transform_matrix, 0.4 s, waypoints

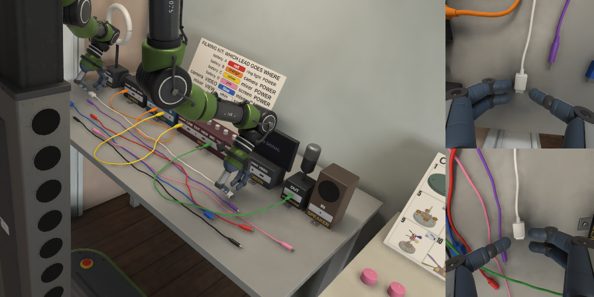R 348 -313 22, 3 0 -100, 100 -1 3, 25, tips 0 -22 129, 12 20 130, -12 20 131. L 369 461 23, 4 0 -100, -100 0 -4, 25, tips 0 22 129, 12 -20 130, -12 -21 130. Base. Camera -491 -863 742, 70 51 -50, 66 -73 18
right matrix: 0.006 0.999 0.033 0.348 1.000 -0.006 -0.003 -0.313 -0.003 0.033 -0.999 0.022; gripper: 0.025; thumb: 0.000 -0.022 0.129; index: 0.012 0.020 0.130; middle: -0.012 0.020 0.131
left matrix: 0.000 -0.999 0.036 0.369 -1.000 0.000 -0.004 0.461 0.004 -0.036 -0.999 0.023; gripper: 0.025; thumb: 0.000 0.022 0.129; index: 0.012 -0.020 0.130; middle: -0.012 -0.021 0.130
base: 0.000 0.000 0.000

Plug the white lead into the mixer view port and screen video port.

right matrix: 0.021 0.999 0.033 0.348 1.000 -0.021 -0.003 -0.299 -0.002 0.033 -0.999 -0.001; middle: -0.012 0.021 0.130
left matrix: -0.022 -0.999 0.032 0.369 -1.000 0.022 -0.004 0.447 0.004 -0.033 -0.999 -0.001; gripper: 0.026; index: 0.012 -0.021 0.130
